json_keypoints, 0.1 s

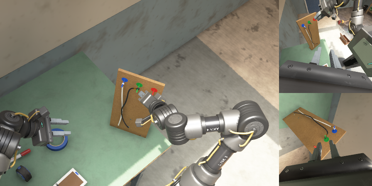R 435 -359 500, 73 -29 -62, 68 40 62, 26. L 476 -19 579, -26 -77 -58, -89 43 -17, 28. Base. Camera 5 269 1698, 32 -44 -84, -66 -74 14
{"right": {"points": [347.5, -325.1, 574.0, 419.9, -368.6, 485.7, 451.0, -350.1, 514.0]}, "left": {"points": [507.9, 73.5, 648.7, 455.0, -8.7, 575.1, 497.8, -29.3, 583.1]}, "base": [0.0, 0.0, 0.000]}

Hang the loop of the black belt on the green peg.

{"right": {"points": [332.3, -315.2, 585.3, 404.3, -358.5, 496.6, 435.5, -340.1, 524.9]}, "left": {"points": [508.2, 73.0, 648.6, 455.4, -9.2, 575.0, 498.2, -29.8, 583.0]}, "base": [-0.2, 0.0, 0.000]}
